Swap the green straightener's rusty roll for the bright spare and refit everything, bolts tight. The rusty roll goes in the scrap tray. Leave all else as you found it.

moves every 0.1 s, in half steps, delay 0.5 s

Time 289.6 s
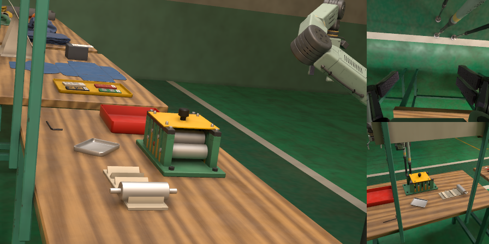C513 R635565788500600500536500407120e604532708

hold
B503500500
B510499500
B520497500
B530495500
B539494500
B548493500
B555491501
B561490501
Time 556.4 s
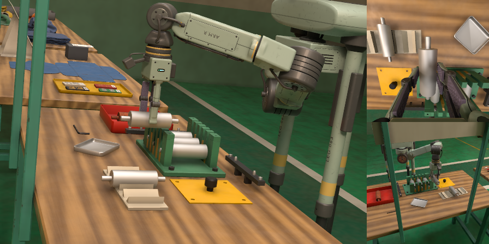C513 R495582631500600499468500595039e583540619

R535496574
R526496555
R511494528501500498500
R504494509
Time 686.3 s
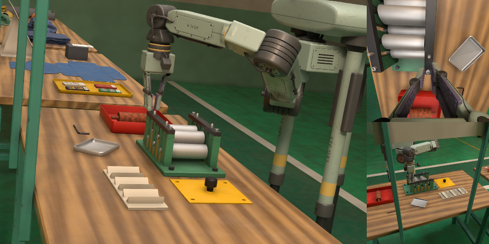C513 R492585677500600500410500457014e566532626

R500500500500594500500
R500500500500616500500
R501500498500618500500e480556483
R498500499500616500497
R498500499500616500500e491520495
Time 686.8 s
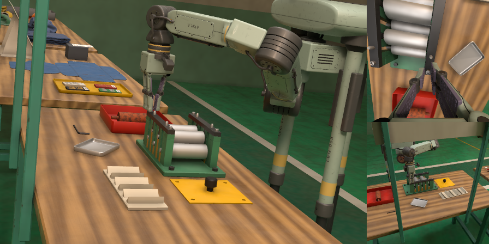C513 R492585676500600500409500458014e565533625

R500500500500616500500e497508498
R498500499500614500500e503498499
R498500499500618500500e502496501
R500500500500618500500e502496501
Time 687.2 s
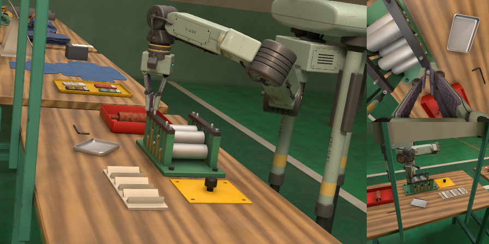C513 R492585676500600500408500538007e561544622

R500500500500618500500e500502500
R499500502501618498500e498504499
R499500502501614498500e502494501
R500500500500616500500e498504499
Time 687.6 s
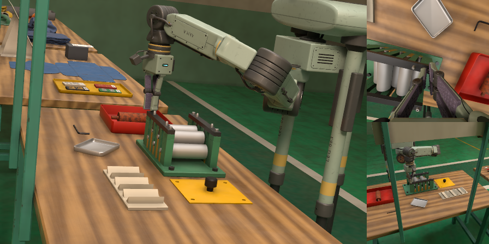C513 R492585676500600500467500594005e561544622

R500500500500618500500e500500500
R502500501501616498500e496506500
R502500501500618500500e499498502
R502500501500616500500e498504499
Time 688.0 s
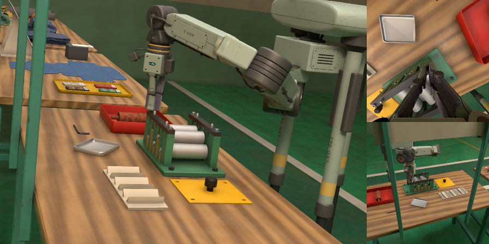C513 R491585676500600500549500587005e561544622

R502500501500616500500e502496501
R502500501499618497500e498504499
R503500499498618499500e502496501
R503500499500616500500e499498502
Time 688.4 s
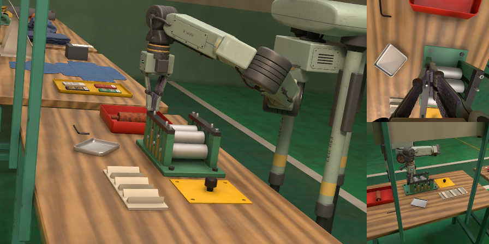C513 R491585676500600500598500521004e560545622

R503500499500618500500e502496501
R503500499498618499500e498504499
R501500498498616499500e500500500
R501500498498612499500
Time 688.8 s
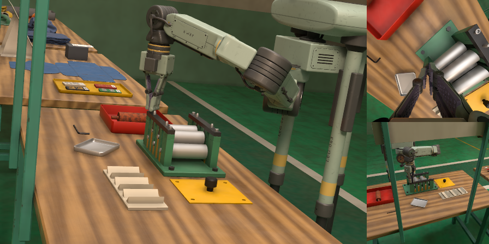C513 R491585677500600500580500441004e560545622

R501500498500582500500
R501500498500540500508e497510498
R499500497500472500500
R499500497500412500500
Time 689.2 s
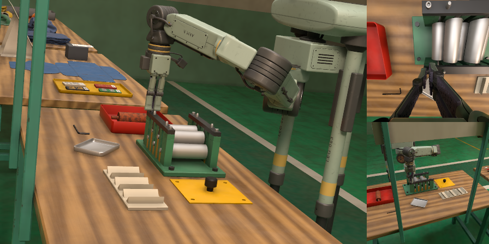C513 R492585677500600500508500400004e560545622

R498502499500382500500
R499500502500376500500
R500498500500378500500
R498498499500378500500e511472509
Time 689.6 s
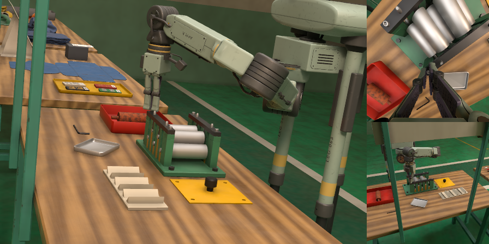C513 R492585677500600500463500407006e560547621

R498500499500376500500e503498499
R500502500500376500500e499506497
R500500500500378500500e499504497
R501500498500378500500e501504498
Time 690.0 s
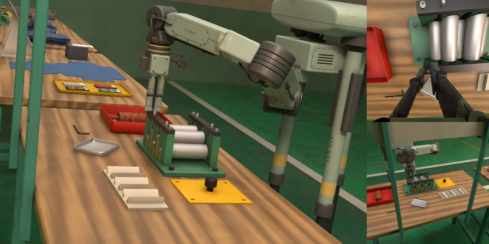C513 R492586677500600500544500410014e564537624

R499500497500380500500e504494500
R499500497500378500500e503500499
R500498500499376502500e499504497
R500500500500378500500e501502498
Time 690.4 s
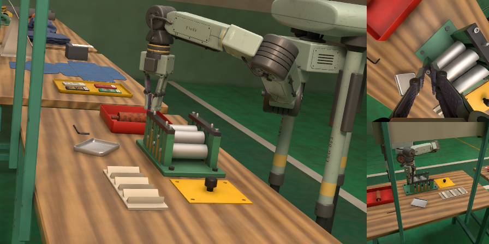C513 R491586677500600500598500479014e564537624

R500500500500378500500e501502498
R503500499500378500500e503494502
R502500501500378500500e503498499
R502500501500376500500e499506497
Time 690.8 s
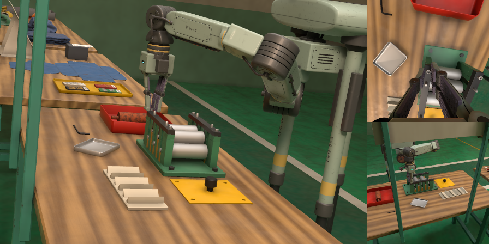C513 R491585676500600500578500562014e564537624

R500500500500378500500e500500500
R500500500500378500500e500500500
R502500501500378500500e498504499
R502502501500378500500e500502500
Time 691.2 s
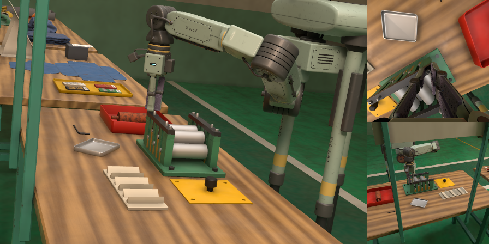C513 R492585676500600500501500600014e564536624

R500500500500376500500e500502500
R500500500500378500500e502490504
R499500502500378500500
R499500502500386500500e508480507
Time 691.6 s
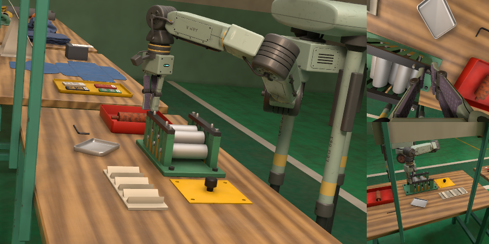C513 R492585676500600500423500564014e564537624

R501498503500424500500e498504499
R500500500
hold
hold
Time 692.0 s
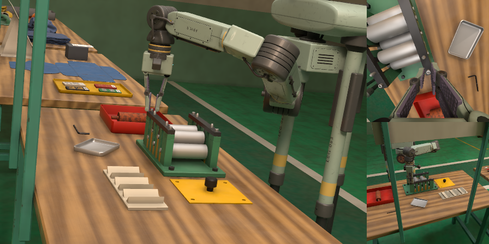C513 R492586676500600500402500481014e565534625

R500500500500548500493
R500500500500598500500
R500502500500618500500e476554486
R499502497500618500500
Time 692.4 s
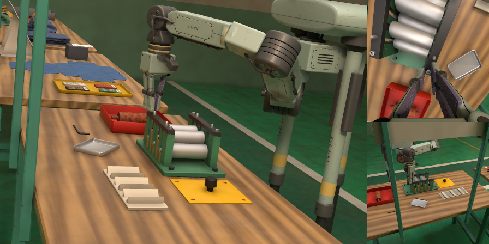C513 R492585677500600500420500440014e565534625

R499502497500620500500e489524496
R498502499500622500500
R498502499500620500500e500500500
R498502499500620500500e502496501
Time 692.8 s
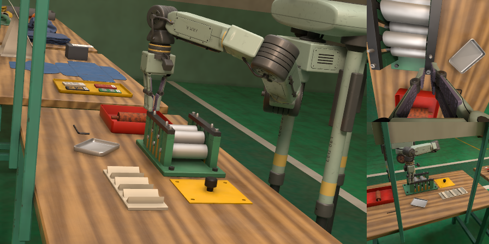C513 R492585677500600500402500481007e562541623

R498502499500620500500e502494501
R498502499500620500500e502496501
R500502500500622500500e500500500
R500502500500620500500e502496501
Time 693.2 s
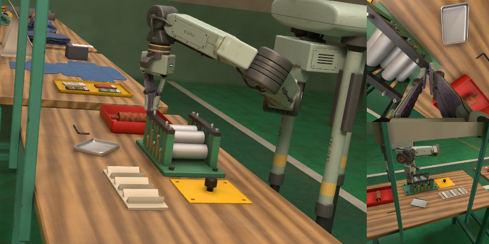C513 R492585676500600500423500563006e561545622

R500502500500618500500e496506500
R500502500500622500500e500500500
R500502500500622500500e498504499
R500502500500620500500e502496501
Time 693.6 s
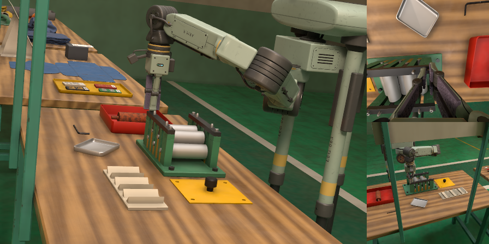C513 R492585676500600500499500600005e561545622

R502502501500622500500e496508500
R502502501500620500500e497502501
R502502501498620499500e500498500
R502502501498618499500e499498502
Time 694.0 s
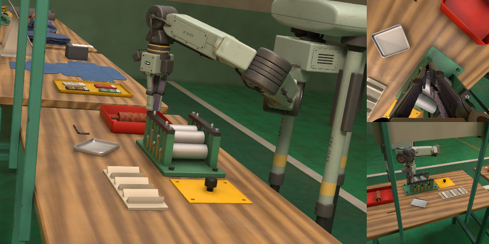C513 R491585676500600500576500565005e561545622

R502502501498622499500e502496501
R503502499501622498500e498506499
R503502499501620498500e500500500
R501502498500622500500e498506499
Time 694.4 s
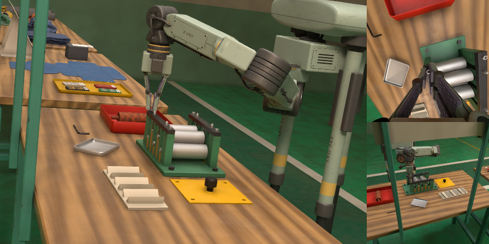C513 R491585677500600500599500483005e560545622

R501502498500620500500e502496501
R501502498498616499500e498504499
R501502498498584499500
R501502498500542500508
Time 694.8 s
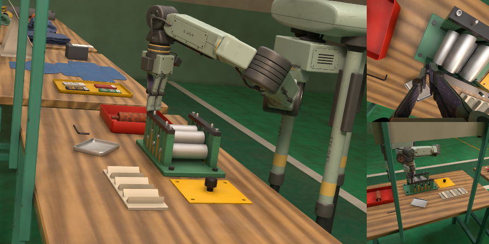C513 R491585677500600500550500413005e560545622

R501502498500472500500
R498502499500412500500
R497500501500384500500
R500498500500380500500e524444514
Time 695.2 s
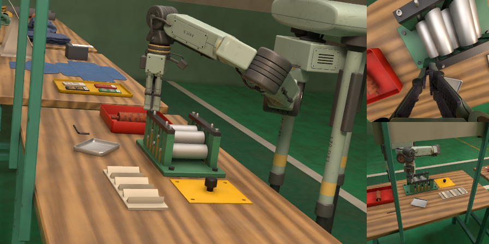C513 R492585677500600500470500405005e560546622

R500498500500376500500e515464509
R500498500500376500500e508480507
R498500499500378500500e500500500
R499500497500378500500e499508497
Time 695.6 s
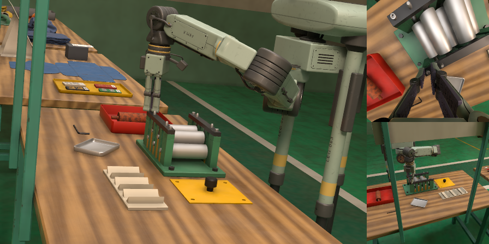C513 R492586677500600500499500400014e562542622

R498500499500378500500e501500498
R500500500500378500500e501502498
R501500498499378502500e504496500
R501502498499378502500e503500499
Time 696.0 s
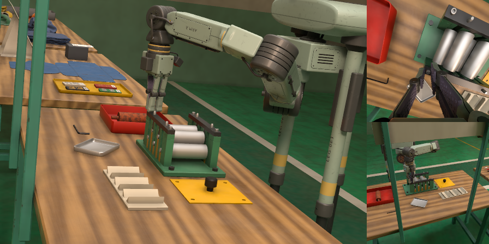C513 R491586677500600500577500437014e564536624

R501500498500376500500e499506497
R500500500500376500500e500500500
R500500500500376500500e500502500
R502500501500378500500e502496501
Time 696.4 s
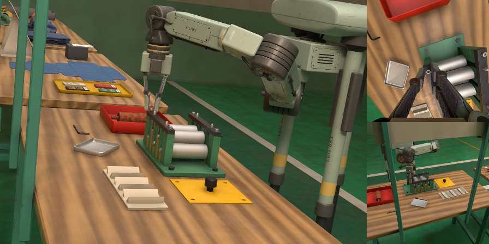C513 R491586677500600500598500520014e564537624

R500500500500378500500e503498499
R501500498500378500500e503500499
R503500499500380500500e503500499
R502500501500378500500e501502498
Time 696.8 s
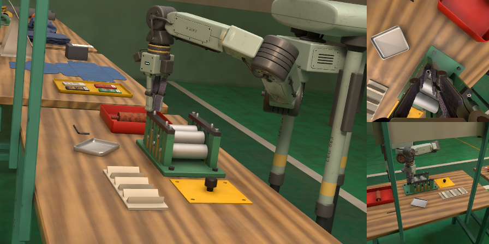C513 R491586676500600500545500589014e564537624

R499500502500378500500e498502499
R499500502500380500500e500498500
R500500500500380500500e498504499
R502500501500376500500e505490503
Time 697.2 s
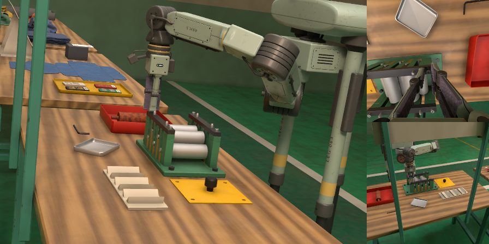C513 R492586676500600500458500591014e565536624

R499500502500376500500e508480507
R500500500500384500500e506484506
R500500500500426500500
R500500500
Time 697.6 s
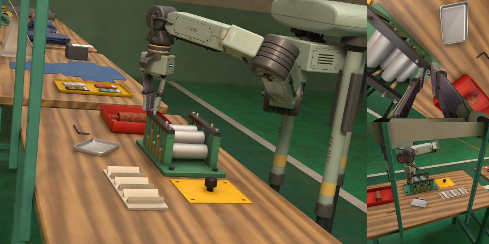C513 R492586676500600500403500526014e564537624

R499500502500496500500
hold
R500500500500508500493
R501500498500548500500e489526491
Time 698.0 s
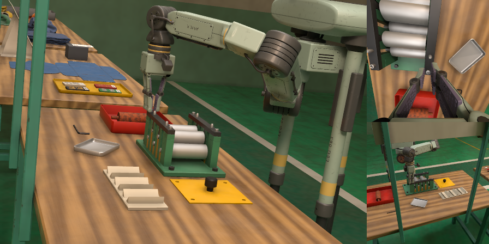C513 R492586677500600500416500446014e566534625

R501500498500592500500
R500500500500616500500
R500500500500622500500e478554487
R500500500500622500497e488530493
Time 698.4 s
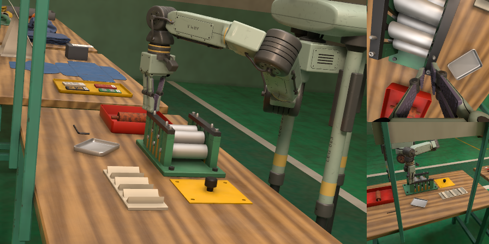C513 R492586677500600500419500442014e565533625

R500500500500618500500e495514497
R500500500500618500500e503498499
R500500500500622500500e497508498
R498500499500622500500e500500500
